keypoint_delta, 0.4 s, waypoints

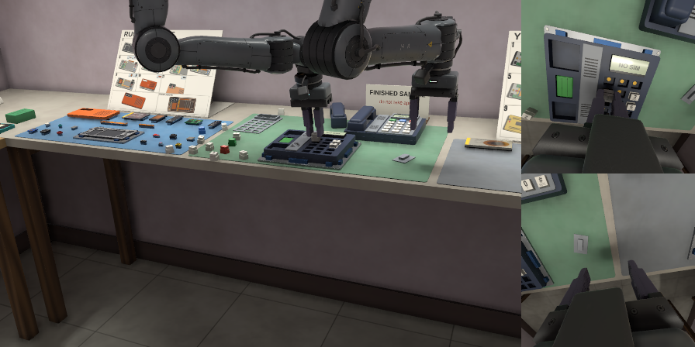R 374 393 1213, 0 100 1, 91 0 -42, 71. L 116 437 1354, 10 99 5, 91 -7 -42, 17. Base. Camera 494, -2 38 93, 100 6 0

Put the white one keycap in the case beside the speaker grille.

L499506501494501500502500496 B500500500
